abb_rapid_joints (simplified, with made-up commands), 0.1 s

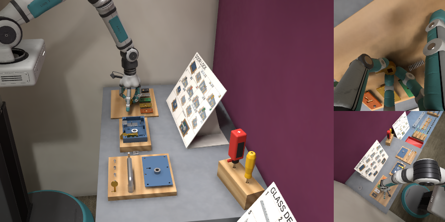R joints -24 57 99 0 24 17, 539 210 850, 0 0 -100, 99 10 0, 16, tips 0 -15 146, 98 -32 142, 10 14 146, -10 13 147, -103 -34 137. Torso joints 826. Base. Camera 452 -1350 1713, 15 85 -51, 99 -16 2
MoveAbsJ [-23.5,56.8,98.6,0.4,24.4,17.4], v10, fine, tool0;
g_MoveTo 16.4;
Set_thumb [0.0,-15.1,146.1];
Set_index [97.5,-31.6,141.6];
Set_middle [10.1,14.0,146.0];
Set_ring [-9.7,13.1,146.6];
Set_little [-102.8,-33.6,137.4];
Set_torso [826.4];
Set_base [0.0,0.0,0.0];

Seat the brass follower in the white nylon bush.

MoveAbsJ [-23.5,55.1,99.6,0.4,25.2,17.4], v80, fine, tool0;
g_MoveTo 1.9;
Set_thumb [0.0,3.6,134.4];
Set_index [100.2,-32.6,140.0];
Set_middle [0.4,0.4,137.1];
Set_ring [0.8,-1.3,136.3];
Set_little [-96.7,-31.5,141.4];
Set_base [-0.1,0.1,0.0];
